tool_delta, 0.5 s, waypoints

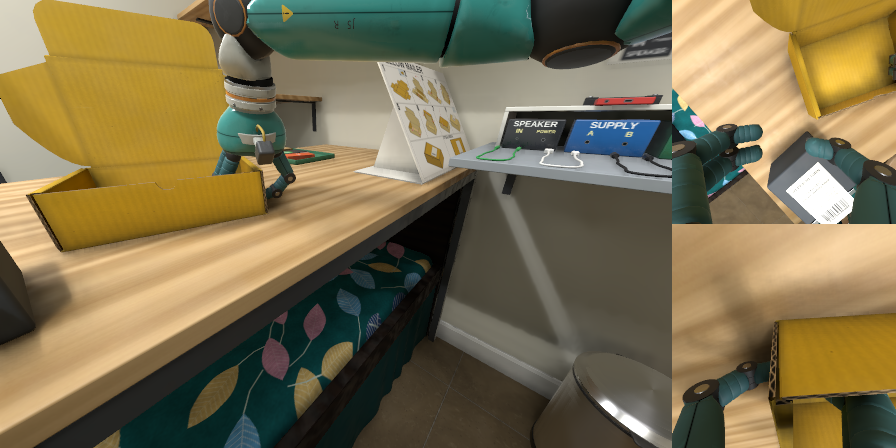R -133 131 372, -17 96 24, -87 -3 -50, 4, tips 0 -12 129, 12 9 130, -12 9 129. L -360 -5 202, -2 98 18, 99 -1 13, 41, tips 0 29 130, 12 -28 131, -12 -28 131. Base. Head -7 25. Camera 978, 0 42 91, 100 0 0

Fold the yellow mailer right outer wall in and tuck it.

R489535504498500495496t500516489i500485491m500487492 L501501500500500500499t500500500i500500499m500500500 B500500500 E499500
